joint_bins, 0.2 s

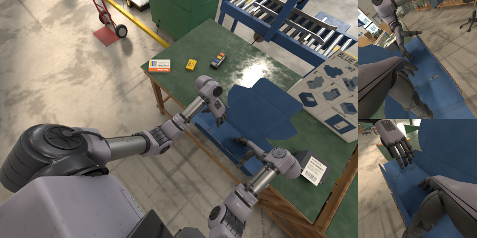R joints 23 -6 81 34 -101 -12, 484 -90 868, -56 32 -76, 74 61 -29, 96, tips 19 -29 116, 27 115 118, 5 118 118, -17 116 116, -41 109 98. L joints 26 -6 84 31 -103 -73, 526 125 883, -1 1 -100, -9 100 1, 96, tips 15 10 124, 26 -106 124, 5 -99 127, -16 -106 122, -40 -102 103. Torso joints 509. Base. Camera 199 40 1597, 25 26 -93, 73 -68 0

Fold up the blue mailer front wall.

128 128 128 128 128 128 255 128 129 128 128 127 129 128 127 129 129 127 129 129 127 129 118 144 160 148 111 142 254 128 128 128 128 128 128 128 126 128 128 128 128 128 128 128 128 128 128 128
